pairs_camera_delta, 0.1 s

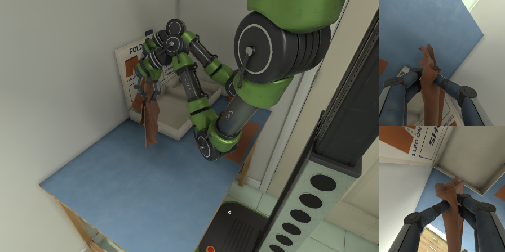R -191 -248 1021, -32 73 60, 95 22 24, 1, tips 0 6 139, 12 24 146, -12 24 146. L -182 -118 871, -32 73 60, -95 -22 -24, 2, tips 0 -9 140, 12 -28 145, -12 -28 145. Base. Camera 822, 2 -76 -65

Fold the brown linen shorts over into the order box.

R: position x=+15 y=-41 z=+37 rotation rx=+0.2 ry=+4.1 rz=+6.4 grip=-1 thumb thumb_x=+0 thumb_y=+15 thumb_z=-9 index index_x=+0 index_y=-22 index_z=-8 middle middle_x=+0 middle_y=-22 middle_z=-8 | L: position x=-10 y=-41 z=+37 rotation rx=+0.2 ry=+4.1 rz=+6.4 grip=-2 thumb thumb_x=+0 thumb_y=-16 thumb_z=-12 index index_x=+0 index_y=+20 index_z=-6 middle middle_x=+0 middle_y=+19 middle_z=-5 | base forward=+0 left=+0 turn_left=+0.0
